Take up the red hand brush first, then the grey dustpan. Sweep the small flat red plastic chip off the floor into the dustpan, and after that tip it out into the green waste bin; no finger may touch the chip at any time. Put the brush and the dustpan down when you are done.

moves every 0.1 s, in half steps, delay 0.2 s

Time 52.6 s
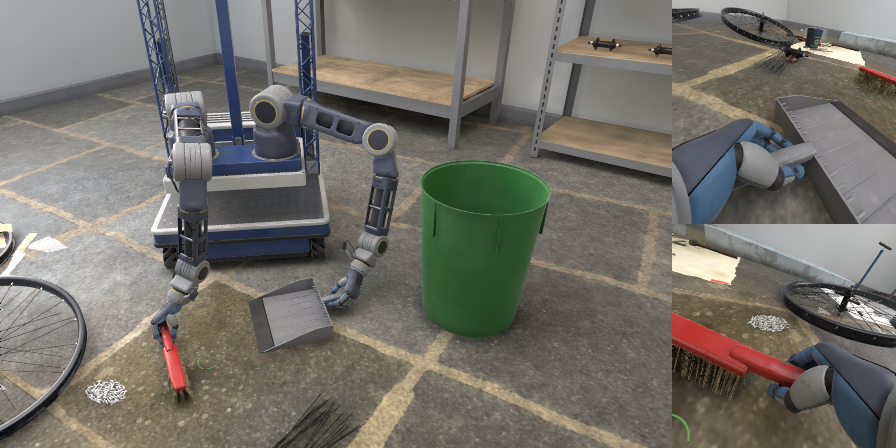C530 R376747520517588456405502468002t513531603i518548605m504542602r490541600e404627556 L491746563421561498481478596018t513476604i517440605m502451606r490450602e531638617

Rt500479500i499521500 Li500489500m502482499
Rt500491500m501514500r500513500 L498500501i500501499m502494500
Ri500504500r500506499 Li500503500m501501501
Lm500502501
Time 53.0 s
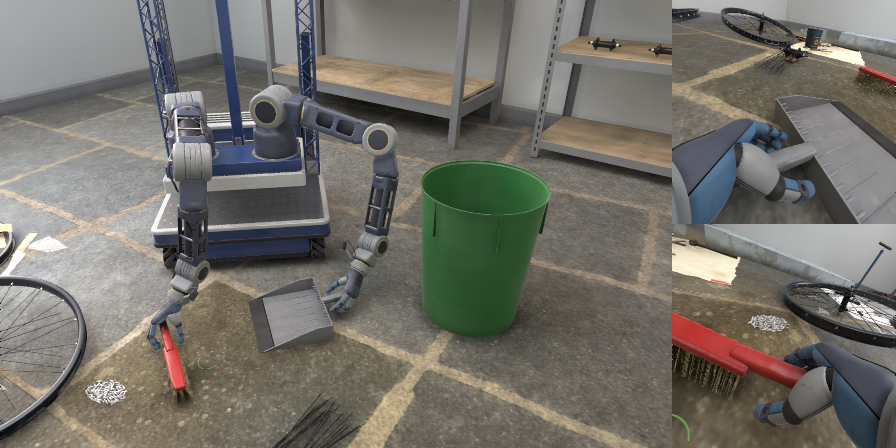C530 R376747520517588456405502468059t513502604i518575605m503573606r490573603e404627556 L491746563421561498481478596065t513498604i518420606m503421604r490424603e531638617

Rm500502500 Li500501500
Rm500501500
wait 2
R500496500
hold
R500496500
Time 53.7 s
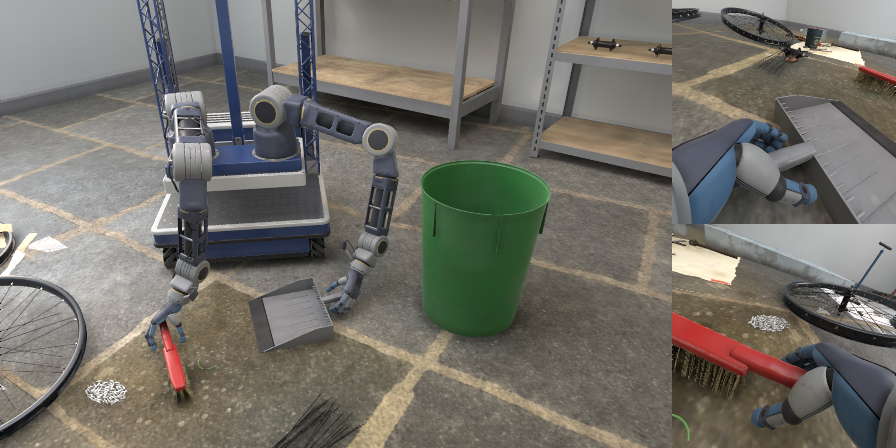C530 R376747520517588456405502468064t513501605i518577606m504577605r490578602e405627556 L491746563421561499481478596064t513499604i517423605m503423605r490423602e531638617

R500494500
R500492500
hold
R500494500
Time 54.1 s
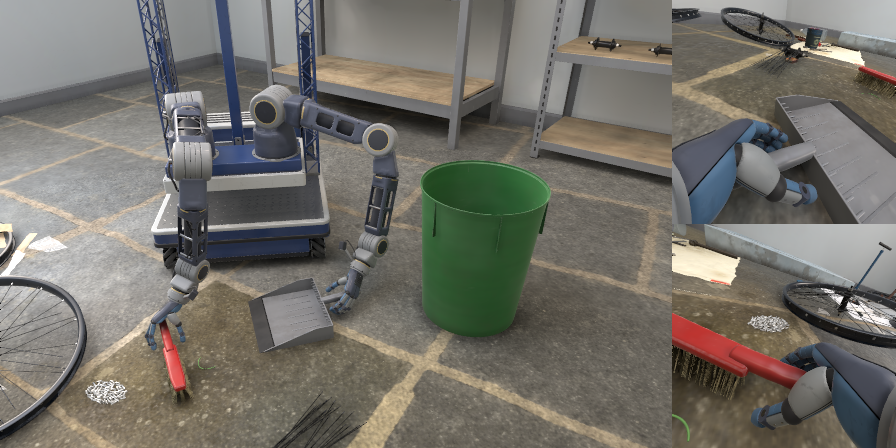C530 R376746520517588456405502468064t513501605i518577606m504577605r490578602e405626556 L491746563421561499481478596064t513499604i517423605m503423605r490423602e531638617

R500490500 L502494499
R497482502 L504486499
R493472508 L510472500
R490456510 L516456501
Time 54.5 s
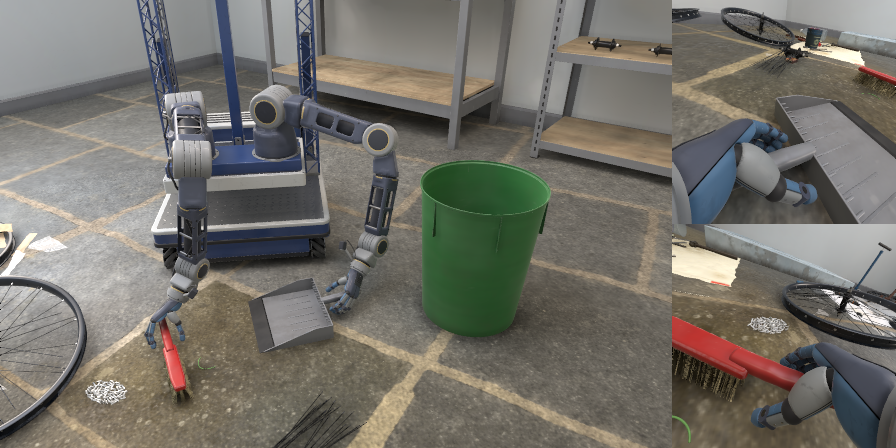C530 R376745520517588456405502468064t513501605i518577606m504577605r490578602e404624556 L491746563421561499481477596064t513499604i517423605m503423605r490423602e531637617

R487440513 L521440501
R487428515 L526426501
R489418516 L528418501
R492410516 L530414500
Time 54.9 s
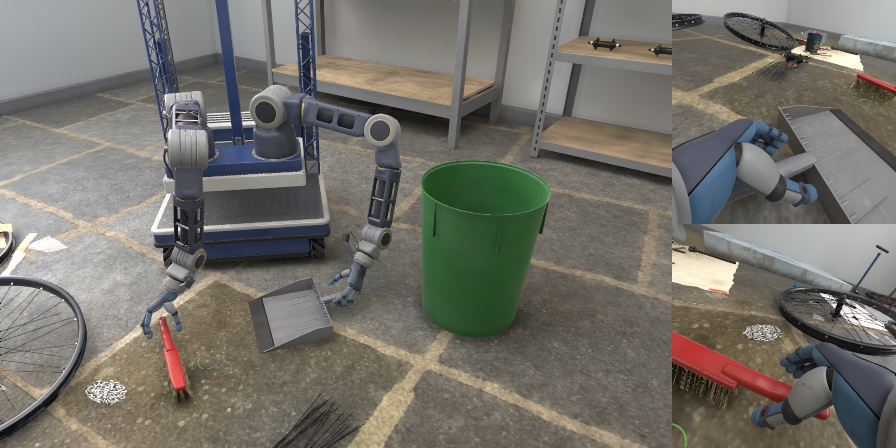C530 R374734523517588456405502468064t513501605i518577606m504577605r490578602e403612555 L495735563421561498481478596064t513499604i517423605m503423605r490423602e533626619

R495420514 L527422499
R497442510 L520442500500500500500
R498466507 L511466501
hold
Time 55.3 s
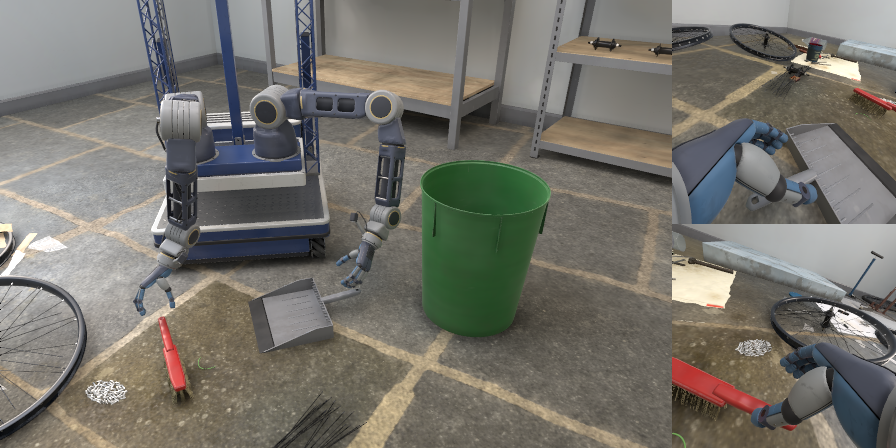C530 R372717526517588456405502468064t513501605i518577606m504577605r490578602e402596558 L501718563421561498481478595064t513499604i517423605m503423605r490423602e533610619

R500496500 L500496500
hold
L500498500
hold
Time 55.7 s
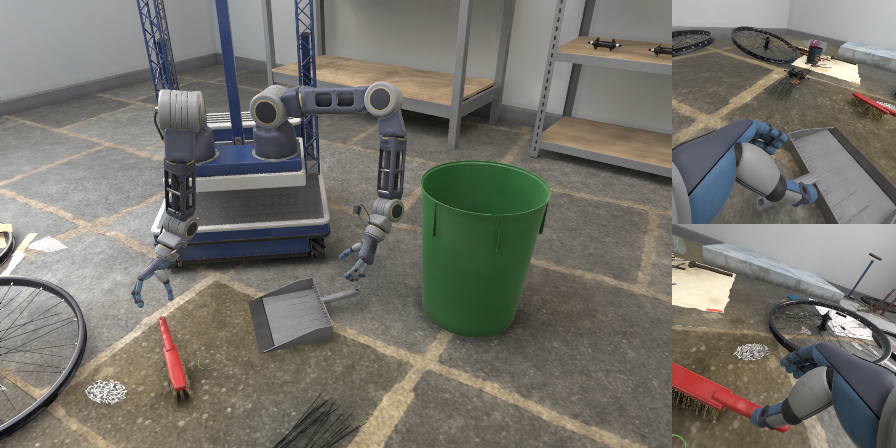C530 R372714526517588456405502468064t513501605i518577606m504577605r490578602e402594559 L502716563421561498480477595064t513499604i517423605m503423605r490423602e533608620

hold
hold
hold
hold
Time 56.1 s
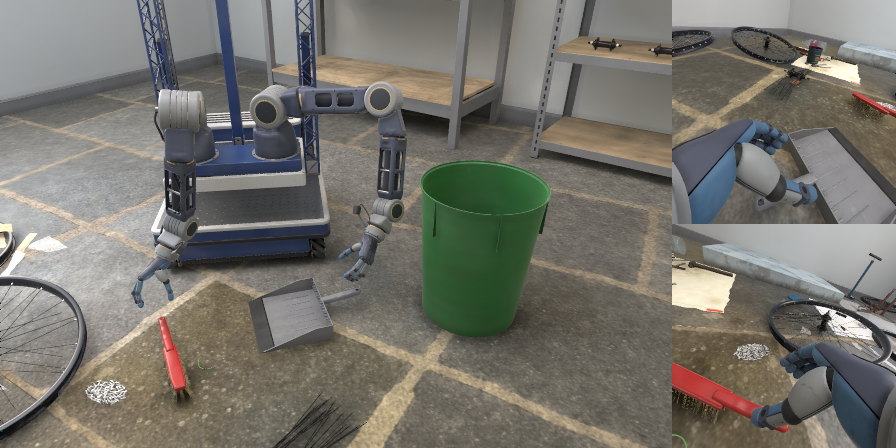C530 R372714526517588456405502468064t513501605i518577606m504577605r490578602e402594559 L502716563421561498481478595064t513499604i517423605m503423605r490423602e533608619

hold
hold
hold
hold
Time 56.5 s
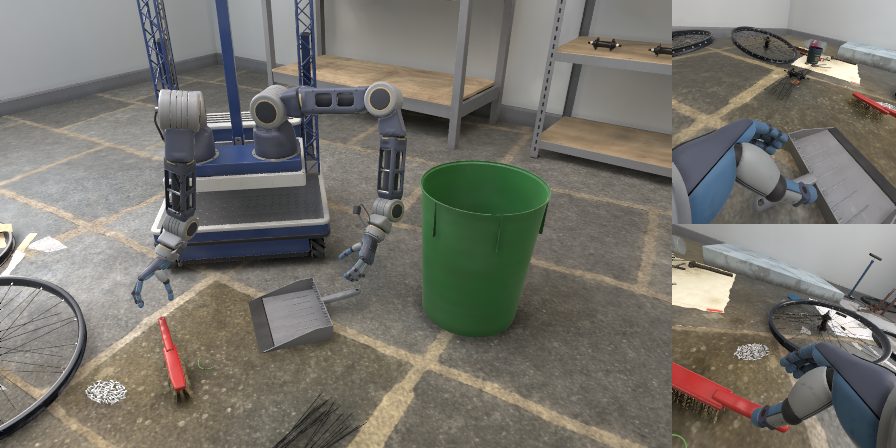C530 R372714526517588456405502468064t513501605i518577606m504577605r490578602e402594559 L502716563421561498481478595064t513499604i517423605m503423605r490423602e533608619

done
